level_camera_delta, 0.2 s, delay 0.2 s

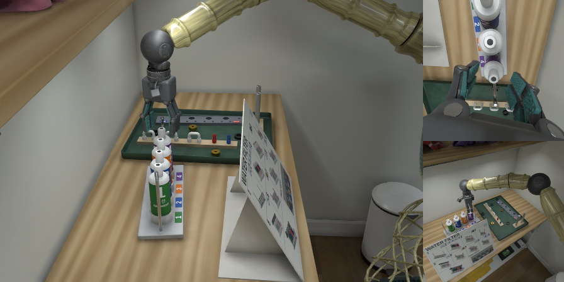R -145 569 1134, -1 100 0, -95 -1 32, 66. Base. Camera 1557, 0 48 88, 100 0 0

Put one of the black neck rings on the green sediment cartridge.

R494446527500500500488 B500500500
